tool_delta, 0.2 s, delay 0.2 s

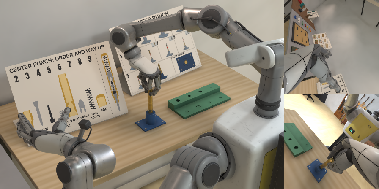R 23 921 1476, 0 100 1, 81 0 -58, 9, tips 16 37 134, 25 63 135, 7 61 135, -11 47 60. L -266 711 1021, -22 -7 97, 97 -13 21, 104, tips 9 10 133, 25 -112 135, 6 -113 135, -11 -113 131. Base. Camera 1072, 0 54 84, 100 1 0

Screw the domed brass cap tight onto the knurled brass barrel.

R501502500499499606491t500517494i498492497m500492497r500499500 L500500499500500500500 B500500500
